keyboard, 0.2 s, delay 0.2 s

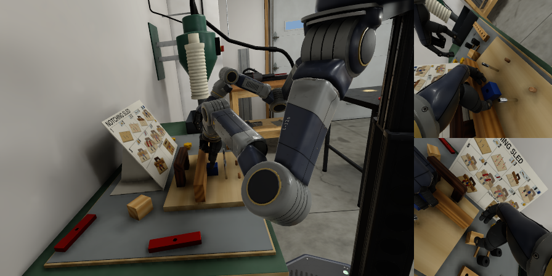R -27 270 891, 0 100 0, -99 0 -13, 44, tips 15 17 124, 24 76 126, 7 76 126, -10 40 66, -21 39 60. L -17 339 701, -22 97 1, -4 0 -100, 49, tips 15 -15 124, 24 -79 126, 7 -79 126, -10 -41 64, -22 -40 58. Base. Camera 417, -4 33 94, 99 11 0

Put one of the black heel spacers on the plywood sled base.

R> a4 f15 w43 q13 L> a8 r28 s19 q6 l3 little 1 0 0
